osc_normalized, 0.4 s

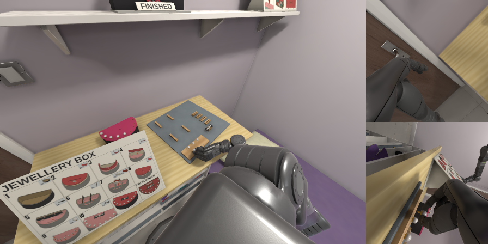R 253 -390 42, 91 12 -41, -13 99 0, 2, tips 15 33 124, 16 58 126, 6 44 71, -10 41 64, -21 40 57. L 656 377 281, -1 0 -100, -89 45 1, 96, tips 15 13 123, 23 -104 125, 6 -106 126, -10 -40 66, -21 -39 59. Base. Head -47 43. Camera 59 -61 629, 48 -54 -70, -73 -68 2

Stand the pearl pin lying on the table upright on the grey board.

[-0.012, -0.002, -0.020, 0.000, 0.000, 0.000, 1.00, 0.000, 0.000, 0.000, 0.000, 0.000, 0.000, 0.002, 0.000, 0.007, 0.000, 0.000, 0.000, -0.002, 0.000, 0.006, 0.000, 0.000, 0.000, 0.000, 0.000, 0.000, -1.00, 0.000, 0.000, 0.000, 0.000, 0.000, 0.000, 0.000, 0.000, 0.000, 0.000, 0.000, 0.000, 0.000, 0.000, 0.000, 0.000, 0.000, 0.000, 0.000, 0.000]
